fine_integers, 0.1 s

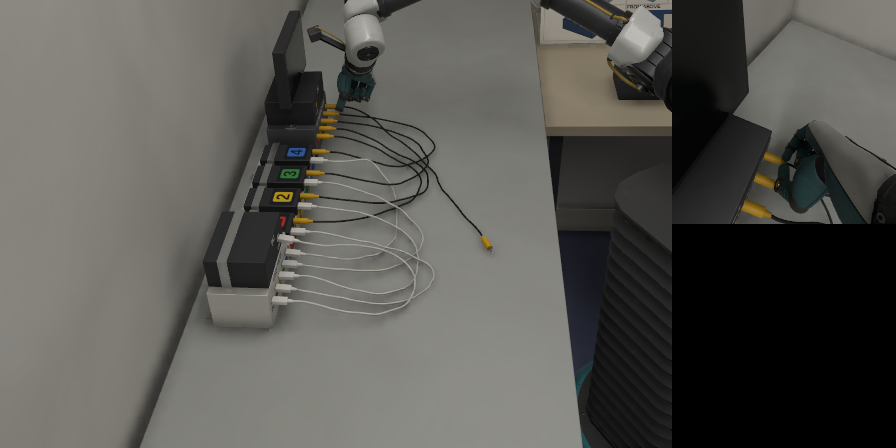R 520 -626 887, 38 1 -92, -53 -82 -23, 0, tips 17 37 106, 19 56 107, 6 44 67, -10 42 60, -21 40 55. Base. Camera 1075 861 1815, -26 -74 -62, -92 39 -8
52031,-62593,88651,-28285,8875,-5580,0,1688,3692,10550,1879,5562,10683,634,4372,6723,-1019,4153,6036,-2132,3994,5532,0,0,0

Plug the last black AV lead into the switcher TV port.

52032,-62613,88580,-28303,8843,-5570,726,1734,3127,10635,1779,6362,10783,632,4347,7049,-1026,4164,6259,-2132,3894,5932,9,1,2
